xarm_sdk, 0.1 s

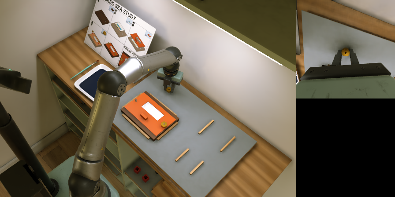R 625 127 40, 0 0 -100, 39 -92 0, 25. Base. Camera -104 -497 1203, 42 44 -79, 73 -69 0
arm.set_servo_cartesian([624.7, 126.6, 40.0, -179.8, 0.1, 22.8])
arm.set_gripper_position(194)
base.move(0.0, 0.0, 0.0)

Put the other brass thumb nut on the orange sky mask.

arm.set_servo_cartesian([620.4, 127.7, 66.4, -179.8, 0.0, 27.5])
arm.set_gripper_position(117)
base.move(0.0, -0.1, 0.0)
